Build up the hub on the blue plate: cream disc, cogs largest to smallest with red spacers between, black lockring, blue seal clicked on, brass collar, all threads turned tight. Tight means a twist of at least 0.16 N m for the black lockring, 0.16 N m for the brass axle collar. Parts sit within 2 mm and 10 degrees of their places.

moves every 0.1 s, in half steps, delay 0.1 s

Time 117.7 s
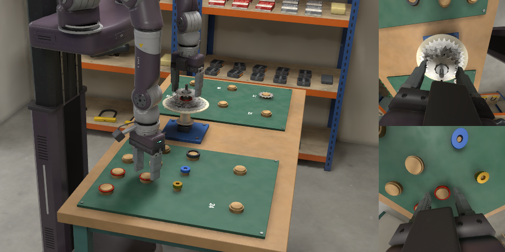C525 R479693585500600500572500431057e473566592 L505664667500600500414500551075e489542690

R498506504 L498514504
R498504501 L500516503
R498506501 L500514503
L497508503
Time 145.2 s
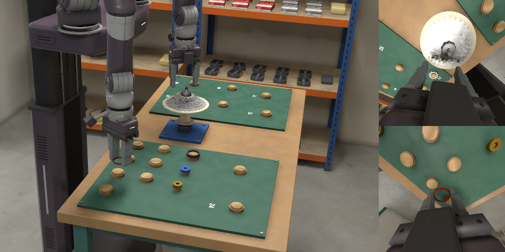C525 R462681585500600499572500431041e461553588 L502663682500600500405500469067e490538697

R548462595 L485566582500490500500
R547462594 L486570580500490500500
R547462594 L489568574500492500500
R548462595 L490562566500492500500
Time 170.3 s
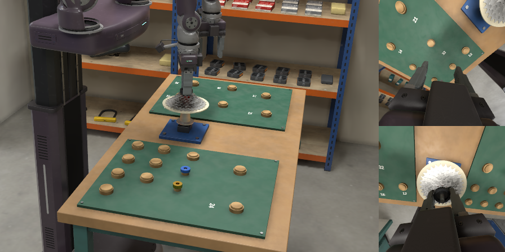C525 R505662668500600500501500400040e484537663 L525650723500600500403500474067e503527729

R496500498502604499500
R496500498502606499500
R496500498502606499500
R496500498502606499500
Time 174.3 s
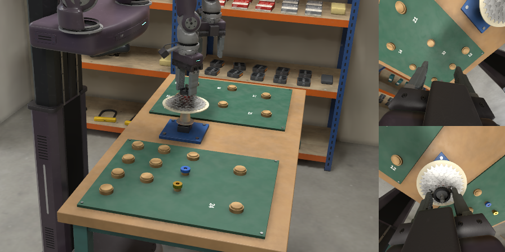C525 R505662668500600500574500433050e484538663 L525650723500600500403500474067e503527729

R497498500500388500500
R497498500500388500500
R499500498499388498500
R499500498499388498500
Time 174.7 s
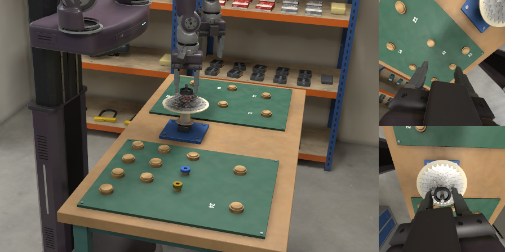C525 R505663668500600500598500519050e484538663 L525650723500600500403500474067e503527729

R497498500500390500500
R497498500500390500500
R497498500499388498500e507498502 Le498500501
R497498500499388498500
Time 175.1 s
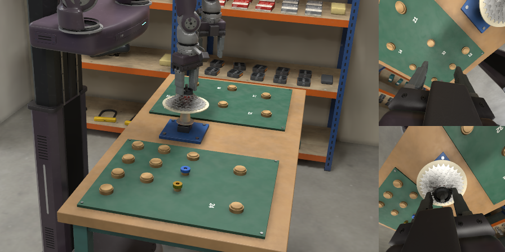C525 R505663668500600500562500578050e484538663 L525650723500600500403500474067e503527729

R497498500500396500500
R499500498500434500500
L499498498
R497498500
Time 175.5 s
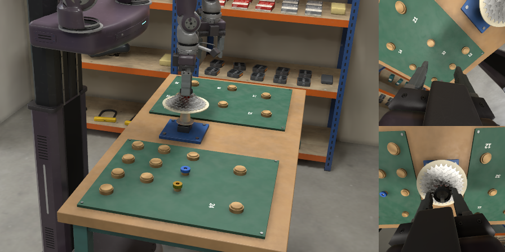C525 R505663667500600500506500600050e485537663 L525650723500600500403500474067e502527729

R497498500500500500484
hold
hold
hold
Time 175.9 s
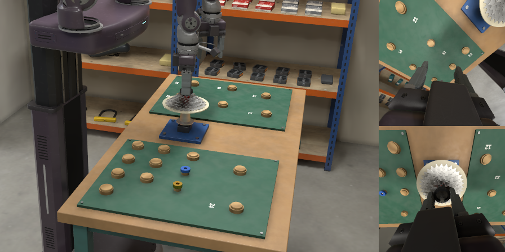C525 R505663668500600500506500600040e485537663 L525650723500600500403500474067e502527729

R497498500500508500500
R497498500500546500491
R497498500500588500500
R497498500500608500500
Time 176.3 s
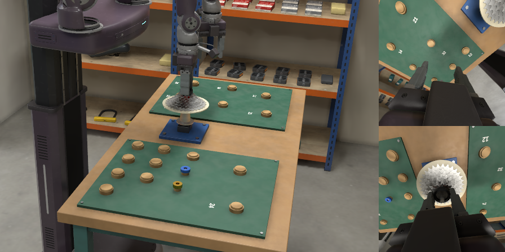C525 R505663668500600500529500596040e485537663 L525650723500600500403500474067e502527729

R497498500500610500500
R497498500502610499500
R497498500502612499500
R496498498502612499500
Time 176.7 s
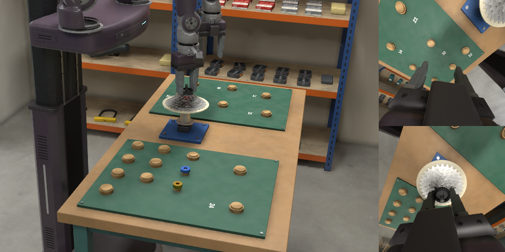C525 R505663668500600500589500545040e485537663 L525650723500600500403500474067e502527729

R496498498502612499500
R497498500502614499500
R497498500502612499500
R497498500502612499500
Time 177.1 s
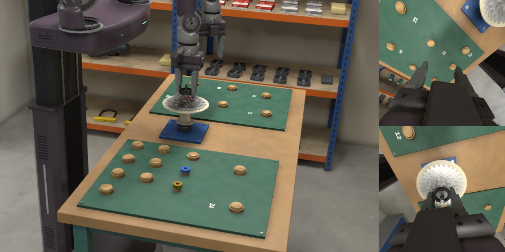C525 R505663668500600500594500465040e485537663 L525650723500600500403500474067e502527729

R496498498500612500500
R496498498500612500500
R496498498502612499500
R496498498502610499500
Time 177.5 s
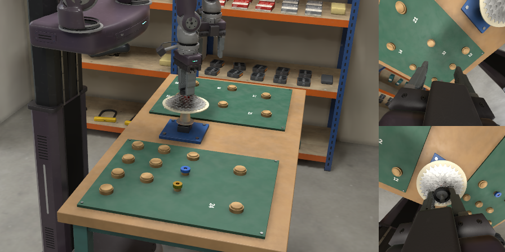C525 R505663668500600500538500407040e484538663 L525650723500600500403500474067e502527729

R496498498500612500500
R496498498501612502500
R496498498502612499500
R496498498502612499500
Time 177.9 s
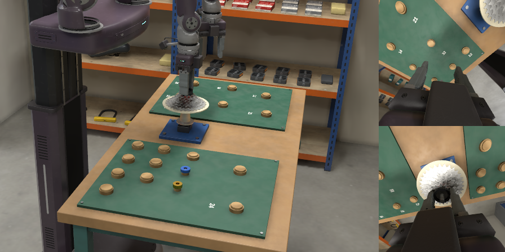C525 R505663668500600499449499414040e484538663 L525650723500600500403500474067e502527729

R497498500502612499500
R497498500502612499500
R497498500502612499500
R497498500502612499500
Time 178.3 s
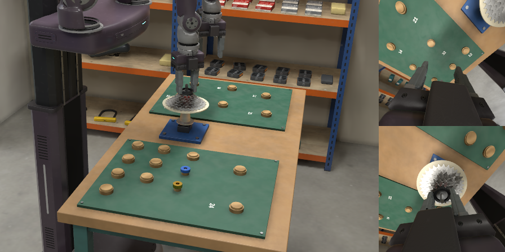C525 R505663668499600499405499469040e484538663 L525650723500600500403500474067e502527729

R496498498502610499500
R496498498502612499500
R496498498502612499500
R496498498502610499500
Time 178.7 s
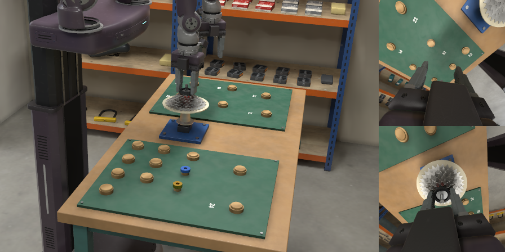C525 R505663668499600500413499549040e484538663 L525650723500600500403500474067e502527729

R496498498500604500500
R496498498500566500500
R497498500500524500500
R497498500500504500500
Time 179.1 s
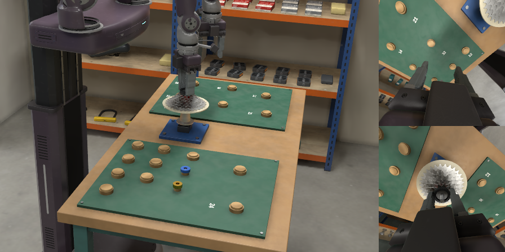C525 R505663668500600500455500589040e484538663 L525650723500600500403500474067e502527729

hold
R496498498500500500510
Re508500504
R499498498
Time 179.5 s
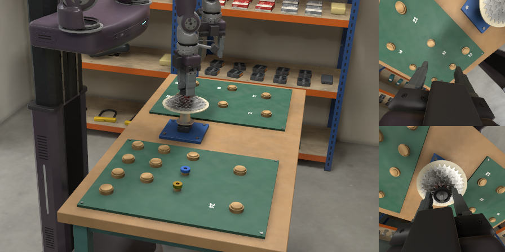C525 R505663668500600500456500590050e484538663 L525650723500600500403500474067e502527729

hold
R500500500500492500500
R497500500500454500500
R497498500499414498500
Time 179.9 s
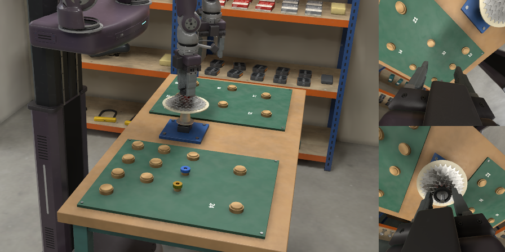C525 R505663668500600500450499587050e485538663 L525650723500600500403500474067e502527729

R497498500499394498500
R497498500500390500500
R497498500500388500500
R499498498500388500500
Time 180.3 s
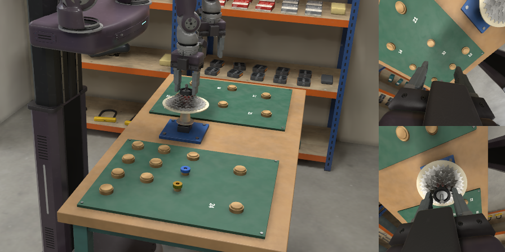C525 R505663668500600500404500528050e484538663 L525650723500600500403500474067e502527729

R497498500498388501500
R497498500498388501500
R497498500500390500500
R497500500500390500500
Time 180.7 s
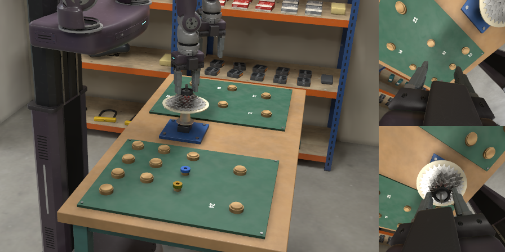C525 R505663668499600500420499440050e484538663 L525650723500600500403500474067e502527729

R497500500500388500500
R499498498500388500500
R499498498500390500500
R497498500500390500500
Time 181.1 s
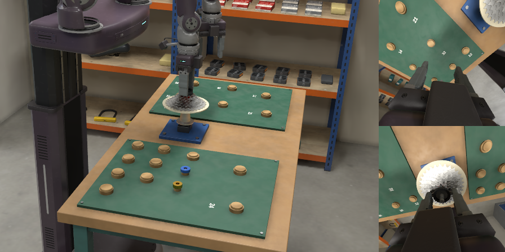C525 R505663668500600500490500401050e484538663 L525650723500600500403500474067e502527729

R497498500499390498500
R497498500499388498500
R497500500500388500500
R497500500500388500500
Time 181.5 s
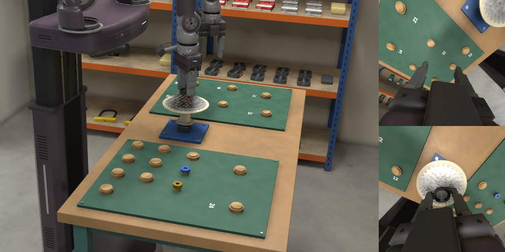C525 R505663668500600500558500418050e484538663 L525650723500600500403500474067e502527729

R499498498500390500500
R499498498499390498500
R499498498499388498500
R497498500498388501500
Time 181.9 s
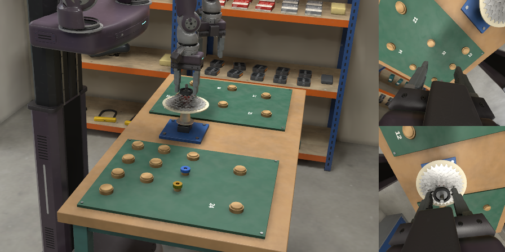C525 R505663667500600500599500486050e484538663 L525650723500600500403500474067e502527729

R497498500498390501500
R497498500500390500500
R497500500502388499500
R497500500499388498500
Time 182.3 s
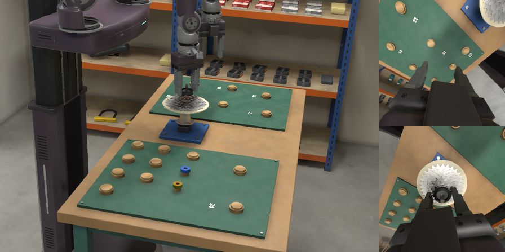C525 R505663668500600500578500563050e485538663 L525650723500600500403500474067e502527729

R499498498499388498500
R497498500500396500500
R497498500500434500500
hold
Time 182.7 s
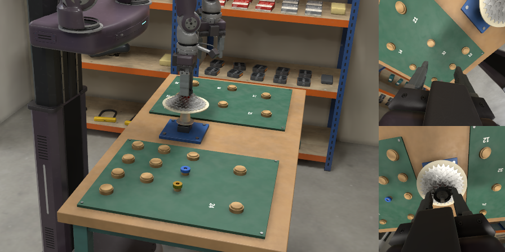C525 R505663668500600500512500599050e485538663 L525650723500600500403500474067e502527729

hold
R497498500500500500484
hold
hold
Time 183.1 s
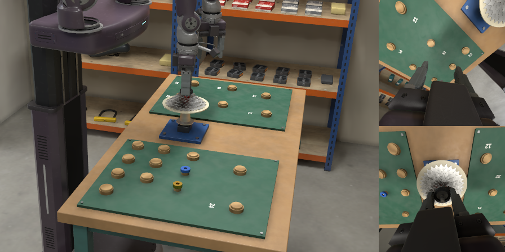C525 R505663668500600500508500600040e485538663 L525650723500600500403500474067e502527729

R499500498
R499500498500508500500
R499500498502546499491
R499500498502588499500
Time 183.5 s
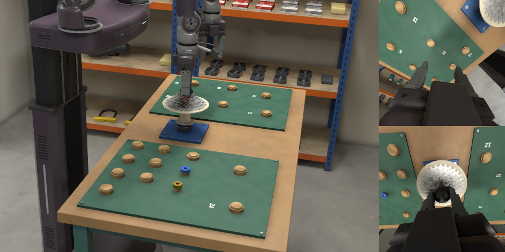C525 R505663668500600500514500599040e485538663 L525650723500600500403500474067e502527729

R499500498500608500500
R499500498502612499500
R499500498502612499500
R499500498502612499500
